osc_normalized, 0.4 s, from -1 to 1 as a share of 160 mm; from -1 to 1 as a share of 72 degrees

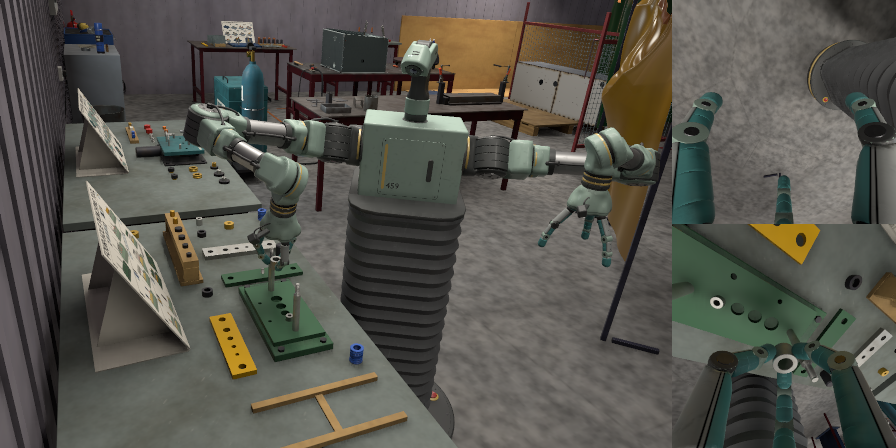R 358 -308 139, -20 -12 -97, -84 -48 23, 22, tips 0 -19 146, 17 9 146, -17 10 146. L 289 402 229, 0 0 -100, 0 -100 0, 142, tips 0 82 147, 71 -41 147, -71 -41 147. Base. Camera 1469 -93 753, -91 -6 -41, -10 99 7

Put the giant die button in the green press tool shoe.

[0.000, 0.009, -0.358, 0.001, -0.001, 0.003, 0.89, 0.000, 0.000, 0.000, 0.000, 0.000, 0.000, -0.008, -0.002, 0.005, 0.005, -0.002, -0.001, 0.000, 0.000, 0.000, -1.00, 0.000, 0.000, 0.000, 0.000, 0.000, 0.000, 0.000, 0.000, 0.000, 0.000, 0.000, 0.000]
